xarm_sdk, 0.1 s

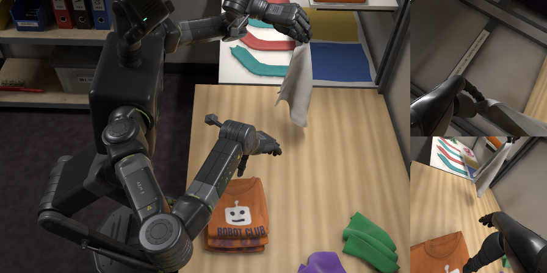R 369 -168 1002, 0 0 -100, 64 77 0, 96, tips 15 -12 123, 21 106 124, 4 106 125, -13 108 121, -28 104 102. L 505 135 1201, 71 0 -71, -62 49 -62, 1, tips 16 -39 125, 21 -54 127, 10 -57 128, -13 -47 122, -28 -49 109. Base. Camera 277 -1011 2009, -3 68 -74, 100 5 0
right.set_servo_cartesian([369.3, -167.7, 1002.0, 180.0, -0.2, 140.2])
right.set_gripper_position(850)
right.move_thumb(15.3, -12.1, 123.1)
right.move_index(21.3, 105.9, 124.1)
right.move_middle(4.1, 106.5, 125.4)
right.move_ring(-12.7, 107.5, 121.2)
right.move_little(-28.5, 104.1, 102.2)
left.set_servo_cartesian([504.6, 134.6, 1201.1, -138.9, 20.5, -111.6])
left.set_gripper_position(11)
left.move_thumb(15.7, -39.0, 125.2)
left.move_index(21.5, -54.0, 126.7)
left.move_middle(9.9, -56.5, 127.5)
left.move_ring(-12.8, -46.6, 121.8)
left.move_little(-27.8, -48.8, 109.3)
base.move(0.0, 0.0, 0.0)

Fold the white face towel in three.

right.set_servo_cartesian([369.1, -167.9, 1002.1, 180.0, -0.2, 140.2])
right.move_thumb(15.8, -12.8, 122.4)
right.move_index(21.2, 105.7, 124.2)
right.move_middle(4.1, 106.8, 125.5)
right.move_ring(-12.5, 107.9, 121.1)
right.move_little(-28.0, 104.6, 101.8)
left.set_servo_cartesian([504.6, 134.6, 1201.2, -138.9, 20.5, -111.6])
left.set_gripper_position(0)
left.move_thumb(21.5, -85.6, 96.2)
left.move_index(18.2, -25.1, 112.1)
left.move_middle(4.8, -38.5, 117.7)
left.move_ring(-12.8, -47.4, 121.6)
left.move_little(-27.7, -49.1, 109.2)
